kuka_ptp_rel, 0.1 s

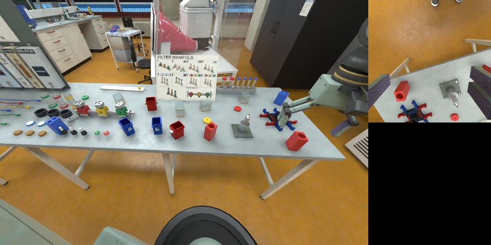R joints 84 110 -63 101 116 -111 27, 604 -205 273, 0 0 -100, 0 100 0, 120. Torso joints 618. Base. Head 21 44. Camera 232 30 551, 67 26 -70, 36 -93 0

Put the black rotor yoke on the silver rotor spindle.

PTP_REL {A1 -0.05, A2 0.00, A3 -0.05, A4 -0.04, A5 -0.02, A6 0.01, A7 -0.01}
SET_base({forward 30.3, left 4.1, turn_left -0.31})
